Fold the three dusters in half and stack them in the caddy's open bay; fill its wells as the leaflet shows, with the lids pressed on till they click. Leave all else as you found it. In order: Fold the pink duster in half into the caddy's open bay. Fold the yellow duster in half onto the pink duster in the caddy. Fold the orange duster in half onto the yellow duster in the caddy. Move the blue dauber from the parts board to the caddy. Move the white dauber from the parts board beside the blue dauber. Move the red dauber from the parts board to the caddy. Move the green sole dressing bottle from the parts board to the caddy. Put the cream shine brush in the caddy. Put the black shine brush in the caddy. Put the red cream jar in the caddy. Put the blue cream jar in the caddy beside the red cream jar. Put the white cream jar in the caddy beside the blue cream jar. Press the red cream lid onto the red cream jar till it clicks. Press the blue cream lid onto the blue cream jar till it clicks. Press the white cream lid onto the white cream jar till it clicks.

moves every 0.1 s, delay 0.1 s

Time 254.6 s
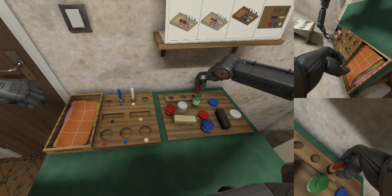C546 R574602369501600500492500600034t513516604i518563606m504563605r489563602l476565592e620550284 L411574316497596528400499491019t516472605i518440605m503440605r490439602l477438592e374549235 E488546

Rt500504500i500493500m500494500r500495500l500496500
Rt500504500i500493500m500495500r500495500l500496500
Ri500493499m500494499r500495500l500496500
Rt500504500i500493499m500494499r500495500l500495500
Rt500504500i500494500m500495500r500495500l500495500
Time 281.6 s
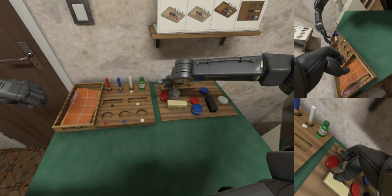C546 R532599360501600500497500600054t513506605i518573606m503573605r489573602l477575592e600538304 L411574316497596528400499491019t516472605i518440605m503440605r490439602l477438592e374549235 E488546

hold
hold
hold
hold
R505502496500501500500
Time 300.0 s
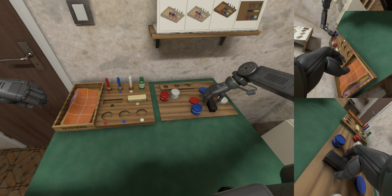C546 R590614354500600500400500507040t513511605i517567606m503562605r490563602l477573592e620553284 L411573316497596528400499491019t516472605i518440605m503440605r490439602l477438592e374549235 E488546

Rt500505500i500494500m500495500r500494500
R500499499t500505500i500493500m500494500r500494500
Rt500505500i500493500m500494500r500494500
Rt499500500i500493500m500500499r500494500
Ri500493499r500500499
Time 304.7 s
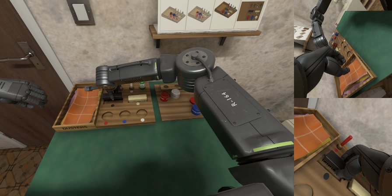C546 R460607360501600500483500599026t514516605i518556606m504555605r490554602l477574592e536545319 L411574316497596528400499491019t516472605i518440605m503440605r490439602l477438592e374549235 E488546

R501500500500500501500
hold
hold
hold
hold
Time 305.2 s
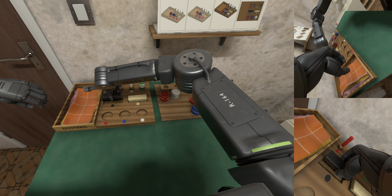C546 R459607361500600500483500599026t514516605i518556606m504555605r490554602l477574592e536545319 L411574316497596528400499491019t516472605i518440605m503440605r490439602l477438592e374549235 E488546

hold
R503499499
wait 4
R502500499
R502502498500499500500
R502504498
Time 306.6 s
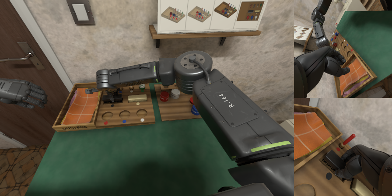C546 R460610360500600500482500598026t514516605i518556606m504555605r490554602l477574592e537546319 L411574316497596528400499491019t516472605i518440605m503440605r490439602l477438592e374549235 E488546

R501507499
R501507499
R501506499t499524493m500490496
R501505499
hold
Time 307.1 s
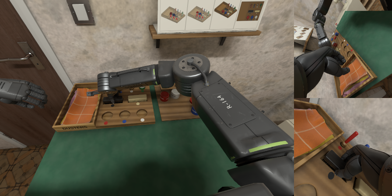C546 R460613360500600500482500598026t514516605i518556606m503555605r490554602l477574592e536549319 L411574316497596528400499491019t516472605i518440605m503440605r490439602l477438592e374549235 E488546

hold
R501499499
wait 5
Rt499518496i499492498m501493497r500497499
Rt500505499i500498499m500498499r500499500
Rt500499500i500501500m500501500r500501500
Rt500499500i500501500m500501500r500502500l500502499
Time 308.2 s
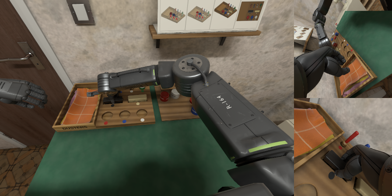C546 R460613360500600500482500598028t514515605i517556606m503555605r490554602l477574592e536549319 L411574316497596528400499491019t516472605i518440605m503440605r490439602l477438592e374549235 E488546

Rt500499500i500502500m500502500r500503500
Rt500498500i500503500m500503500r500503500l500503499
Rt499495500i500508500m500509500r500508500l500506498
Rt499491500i500513500m500513500r500511500l500508497
Rm500513500r500512500l499510496
Rt499497500m500508500r500510500l500506497
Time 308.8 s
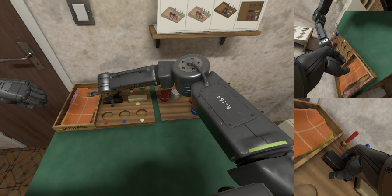C546 R460613360500600500482500598046t513508605i518567606m503566605r490564602l477580590e536549319 L411574316497596528400499491019t516472605i518440605m503440605r490439602l477438592e374549235 E488546

Rl500503499
Rl499500500
R501498500l500499501
R501492499l500497501
R504484500l501497502
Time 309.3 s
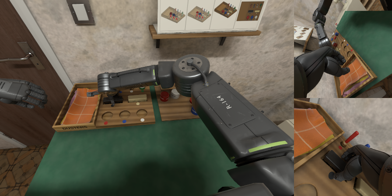C546 R460613360500600500482500598052t513506605i518571606m503572605r490572602l476583588e536549319 L411574316497596528400499491019t516472605i518440605m503440605r490439602l477438592e374549235 E488546

R516474501500498500500l500497501
R527470502500496499500l500498501
R525476502l500497501
Rl500496502
R505496499500499500500l500496501
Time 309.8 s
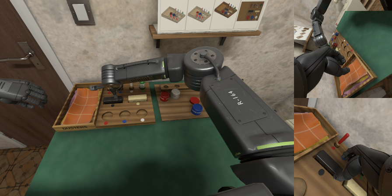C546 R466604361500600500479500598052t513506605i518571606m503572605r490572602l477578590e544543320 L411574316497596528400500491019t516472605i518440605m503440605r490439602l477438592e374549235 E488546

R501499499l500497501
hold
Rt500498500i500502500m500502500r500502500
R513499501500499500500t500493500i500508500m500508500r500508500l500506498
R531499503500497501500t500490500i500511500m500511500r500511500l500509496e531496502
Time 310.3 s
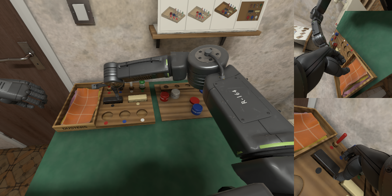C546 R467603361500600500478500598053t513506605i518572606m503572605r490572602l477574592e545543320 L411574316497596528400499491019t516472605i518440605m503440605r490439602l477438592e374549235 E488546

R549499505500496501500e546495502
R558499506500495501500l500504498e556494499
R561499507500495500500
R560499507500495500500
R560499507499495499500
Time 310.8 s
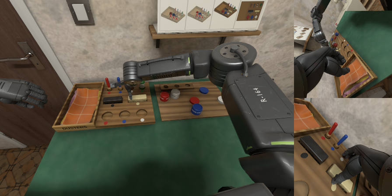C546 R487603363500600501472499596074t513496605i518583606m503583605r490583602l477581589e568541319 L411573316497596528400499491019t516472605i518440605m503440605r490439602l477438592e374549235 E488546

R559499507499494500500e554501486
R560499507499494500500e551498483
R560499507500494500500
R560501506500495500500
R559504506500496500500
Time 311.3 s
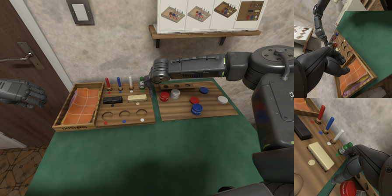C546 R512603366499600500464500593074t513496605i518583606m503583605r490583602l477581589e590541311 L411574316497596528400500491019t516472605i518440605m503440605r490439602l477438592e374549235 E488546

R552508505500497499500
R540511504
R525516502
R512520501500500500500
R504522500e498507502
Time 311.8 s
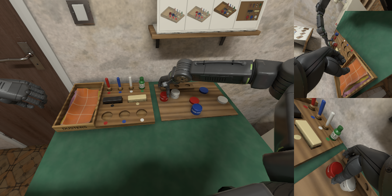C546 R529607368500600500461500592074t513496605i518583606m503583605r490583602l477582589e600544306 L411574316497596528400499491019t516472605i518440605m503440605r490439602l477438592e374549235 E488546

R501521499
R500516499
hold
hold
hold
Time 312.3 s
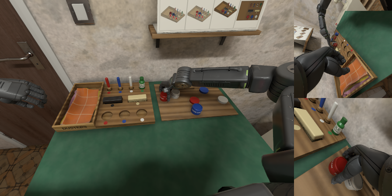C546 R530614368500600500461500592074t513496605i518583606m503583605r490583602l477582589e599547306 L411573316497596528400499491019t516472605i518440605m503440605r490439602l477438592e374549235 E488546

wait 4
R500500499
hold
hold
hold
Rt500502500i500498500m500497500r500498500l500497501
Rt500503500i500496500m500495500r500496500l500495502
Rl500495502
Rt500503500i500497500m500495500r500496500l499495501
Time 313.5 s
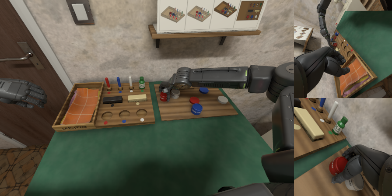C546 R529614368500600500461500592067t513499605i518579606m503579605r490580602l478576591e599547306 L411573316497596528400499491019t516472605i518440605m503440605r490439602l477438592e374549235 E488546

Ri500497500m500495500r500496500l499495500
Rt500503500i500497500m500495500r500496500
Ri500497500m500495500r500496500
Rt500502500i500497500m500495500r500496500l500497499
Rt500502500i500497500m500495500r500496500l500495500
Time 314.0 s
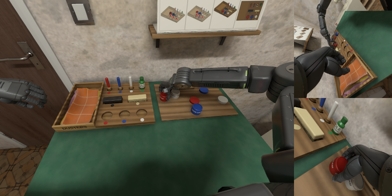C546 R529614368500600500461500592058t513502605i517575606m503572605r490574602l477570592e599547306 L411573316497596528400499491019t516472605i518440605m503440605r490439602l477438592e374549235 E488546

Ri500497500m500495500r500496500l500494500
Rt500502500i500496500m500495500r500495500l500494500
Rm500495500r500495500l500494500
Rt500502500i500496500m500495500r500495500l500494500
Rt500502500i500496500m500495500r500495500l500495500
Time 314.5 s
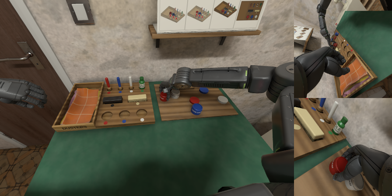C546 R529614368500600500461500592050t513505605i517570606m503565606r490568602l477561592e599547306 L411573316497596528400499491019t516472605i518440605m503440605r490439602l477438592e374549235 E488546

Ri500496500m500494500r500495500l500495500
Rt500498500i500495500m500500499r500495500l500495500
Ri500495500r500495500l500495500
Ri500494500r500495500l500495500
Rt500498499i500494499r500494500l500495500
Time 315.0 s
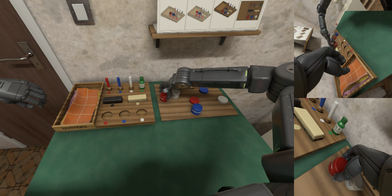C546 R529614368500600500461500592048t513503605i517563606m503563605r490560602l476553592e599547306 L411573316497596528400499491019t516472605i518440605m503440605r490439602l477438592e374549235 E488546

Rt500504500i500497499m500499500r500498500l501507500
Rt500514500i500495499m500497500
Rt501523499i500492498m500495499
Ri500490498l500503500
Rt502521498i500486497m500493499r500498500l500499500
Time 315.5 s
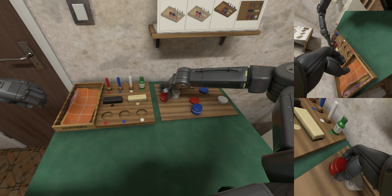C546 R529614368500600500461500592043t513506605i518563605m503562605r490558602l477559592e599547306 L411573316497596528400499491019t516472605i518440605m503440605r490439602l477438592e374549235 E488546

Ri499485497m501492499r500497500l500497500
hold
Rt501521497i499485497
hold
hold
hold
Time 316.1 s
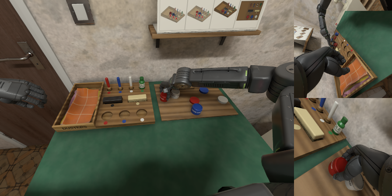C546 R529614368500600500461500592043t513506605i518562606m504561605r490555602l477557592e599547306 L411573316497596528400499491019t516472605i518440605m503440605r490439602l477438592e374549235 E488546

R501498499
R500493499
R499487497
R494477489
R487471478
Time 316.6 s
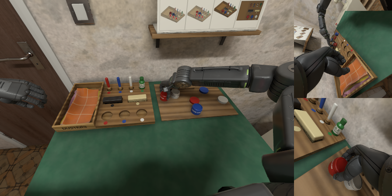C546 R529611367500600500461500592043t513506605i518562606m504561605r490555602l477557592e600546306 L411573316497596528400499491019t516472605i518440605m503440605r490439602l477438592e374549235 E488546

R477474468
R468484463500499500500
R463493461e482492511
R460497461
R459498462499499500500
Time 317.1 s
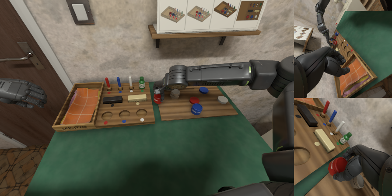C546 R516605353500600500460500592043t513506605i518562606m504561606r490555602l477557592e596542308 L411573316497596528400499491019t516472605i518440605m503440605r490439602l477438592e374549235 E488546

R457498465
R453499472
R450500480500499500500e453498520
R447500486e448498519
R446500489500499500500e446498516
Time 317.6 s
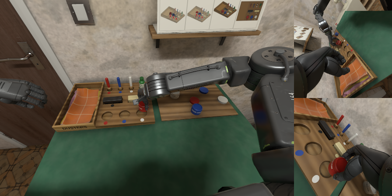C546 R496605342500600500459500591043t513506605i518562606m504561606r490555602l477557592e579541316 L411574316497596528400499491019t516472605i518440605m503440605r490439602l477438592e374549235 E488546

R446500490e446501513
R446500491500499501500e447504510
R446500491500499501500e445503506
R446500491
R446503491
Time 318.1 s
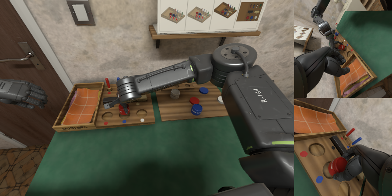C546 R475605339500600499458501591043t513506605i518562606m504561606r490555602l477557592e561542320 L411574316497596528400499491019t516472605i518440605m503440605r490439602l477438592e374549235 E488546

R448505492t502522498i500486497m500493497
R457507493
R468507495
R483505497
hold
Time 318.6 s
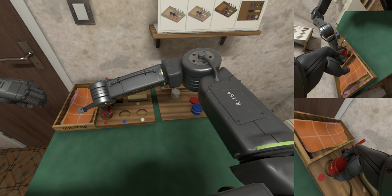C546 R456607337500600499458501591043t513506605i518562606m503561605r490555602l477557592e542545320 L411573316497596528400499491019t516472605i518440605m503440605r490439602l477438592e374549235 E488546

R499500499
hold
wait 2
R502499500501499500500
R503501500
R504503499
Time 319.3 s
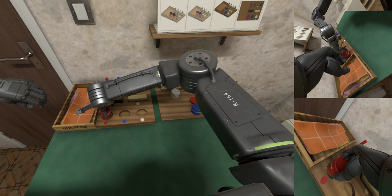C546 R455608337500600500458500591043t513506605i518562606m503561605r490555602l477557592e540546320 L411573316497596528400499491019t516472605i518440605m503440605r490439602l477438592e374549235 E488546

R504505499
R503506499e499501500
R502506499
R501506499
R501507499
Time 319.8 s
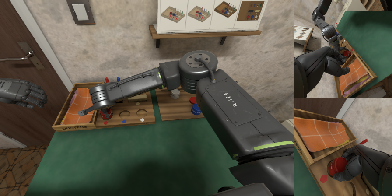C546 R456611337500600500457500590043t513506605i518562606m503561605r490555602l477557592e540547320 L411574316497596528400499491019t516472605i518440605m503440605r490439602l477438592e374549235 E488546

R501507499
R501507499
R501506499
hold
hold
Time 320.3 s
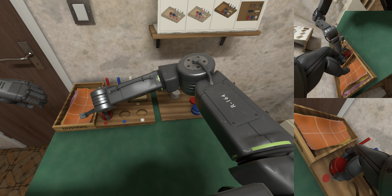C546 R456614337500600500457500591043t513506605i518562606m503561605r490555602l477557592e539549320 L411574316497596528400499491019t516472605i518440605m503440605r490439602l477438592e374549235 E488546

R501499499
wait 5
Rt501515499i499491498m500495498
Rt500503500i500498500m500499500
Rt500499500i500501500m500501500r500501500l500501500
Rt500499500i500502500m500502500r500502500l500502500
Rt500499500i500502500m500502500r500503500l500503500
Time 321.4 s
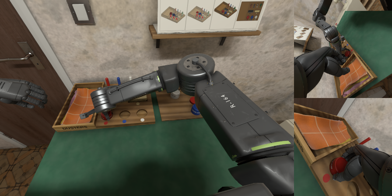C546 R456614337500600500457500591047t513503605i518564606m503562605r490556602l477558592e539549320 L411574316497596528400499491019t516472605i518440605m503440605r490439602l477438592e374549235 E488546

Rt500498500i500502500m500503500r500503500l500503500
Rt500494500i500509500m500509500r500509500l500509500
Rt500490500i500516500m500516501r500515500l500518499
Rt499492500i500515500m500516501r500522500l499519498
Rt499497500m500511500r500518500l500513498
R501497500t500502500r500511499
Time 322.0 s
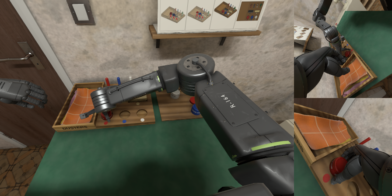C546 R456614337500600500457500591073t513494605i518580606m503579606r490575603l476577591e539549320 L411574316497596528400499491019t516472605i518440605m503440605r490439602l477438592e374549235 E488546

R501491500t500503500l500503499
R505483500500499500500l500502499
R516473499500498500500
R524470500500497500500
R521477499
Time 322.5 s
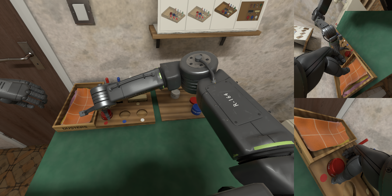C546 R457609337500600500457500590072t513497605i518581606m503582605r490582602l477581589e542546320 L411574316497596528400500491019t516472605i518440605m503440605r490439602l477438592e374549235 E488546

hold
Rl500502499
hold
hold
R521499501500499500500
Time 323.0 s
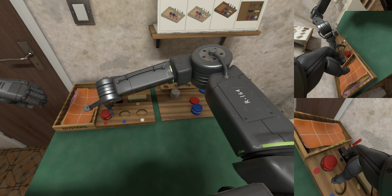C546 R462604337500600500455500589072t513497605i518581606m503582605r490582602l477580590e547543321 L411574316497596528400500491019t516472605i518440605m503440605r490439602l477438592e374549235 E488546

R541498503500497500500e540495501
R557498504500496500500e556493499
R562498504500496500500e562493495
R562499504499496500500
R562499504499496500500
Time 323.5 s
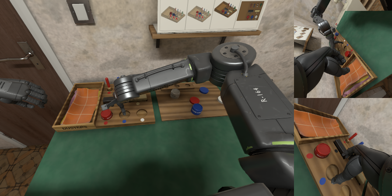C546 R477603338500600500452499587072t513497605i518581606m503582605r490582602l477580590e563541320 L411573316497596528400499491019t516472605i518440605m503440605r490439602l477438592e374549235 E488546

R562499504499496500500
R563499504500496500500e561501478
R563499504500496500500e560500473
R563499504500495499500e557501469
R562499504500495499500e555504465
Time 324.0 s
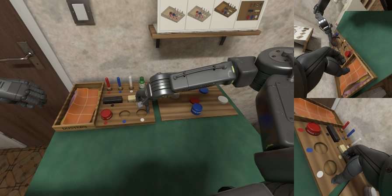C546 R502603340499600500447499584072t513497605i518581606m503582605r490582602l477580590e589541312 L411573316497596528400500491019t516472605i518440605m503440605r490439602l477438592e374549235 E488546

R562498504500496499500e553505461
R562499504500496500500e548505458
R562499504499496500500e546508455
R561499504499496500500
R561499504500496500500
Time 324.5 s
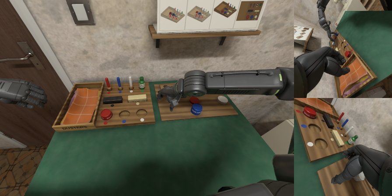C546 R528603341499600500441499581072t513497605i518581606m503582605r490582602l477580590e611543295 L411573316497596528400500491019t516472605i518440605m503440605r490439602l477438592e374549235 E488546

R561499504500496499500
R561499504500495499500
R561501504
R558505504500496500500
R548509503
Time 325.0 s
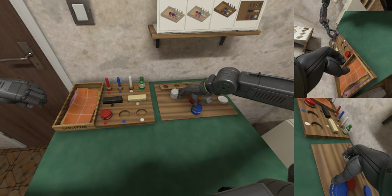C546 R554602343500600500436500577072t513497605i518581606m503582605r490582602l477580590e624550275 L411573316497596528400499491019t516472605i518440605m503440605r490439602l477438592e374549235 E488546

R535513503
R520518501
R509523500
R503523499
R501520499
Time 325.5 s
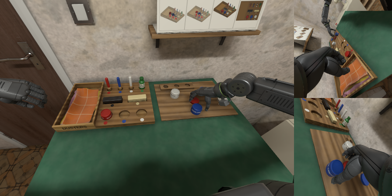C546 R568610344499600500435500576072t513497605i518581606m503582605r490582602l477580590e627553268 L411573316497596528400499491019t516472605i518440605m503440605r490439602l477438592e374549235 E488546

R500512499
hold
hold
R500500499
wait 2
Rt500505500i499497500m500495500r500494500l500495502
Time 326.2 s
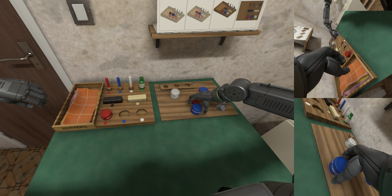C546 R568614344500600500435500576072t513497605i518581606m503582605r490582602l477580590e627553268 L411573316497596528400499491019t516472605i518440605m503440605r490439602l477438592e374549235 E488546

hold
Ri500497500m500495500r500494500l500495502
Rt500504500i500497500m500495500r500494500l500495501
Rt500505500m500495500r500494500l500495500
Ri500497500m500495500r500495500
Rt500504500i500497500m500495500r500495500l500497500
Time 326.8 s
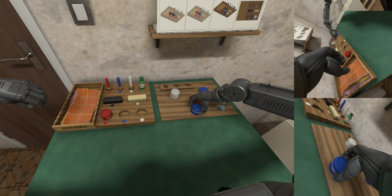C546 R568614344500600500435500576059t513503605i518577606m503574605r490573602l477572592e627553268 L411573316497596528400499491019t516472605i518440605m503440605r490439602l477438592e374549235 E488546

Rt500504500m500495500r500495500l500496500
Rt500504500i500497500m500495500r500495500l500495500
Rt500504500m500495500r500495500
Rt500504500i500497500m500495500r500495500l500496500
Rt500499500i500497500m500499500r500495500l500495500
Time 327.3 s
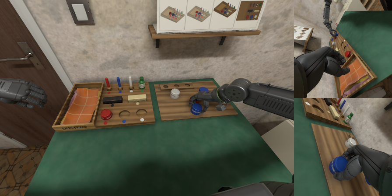C546 R568614344500600500435500576049t513508605i518573606m503567605r490566602l477566592e627553268 L411573316497596528400499491019t516472605i518440605m503440605r490439602l477438592e374549235 E488546

Rr500495500
Ri500497500m500501500r500495500l500496500
Ri500497500r500496500l500495500
Ri500496500r500496500l500495500
Ri500495500r500496500l500495500
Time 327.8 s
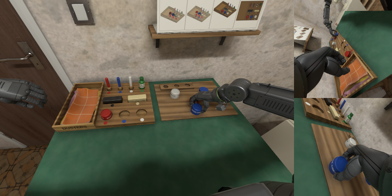C546 R568614344500600500435500576048t513507605i518568606m503567606r490558602l477558592e627553268 L411573316497596528400499491019t516472605i518440605m503440605r490439602l477438592e374549235 E488546

Rt500504500i500499500m500499500r500505500l500506500
Rt500513499i500496499m500496499
Rt501521497i500492498m500494498
Rt501522496i500489498
Rt501522496i500486498m500492499r500499500
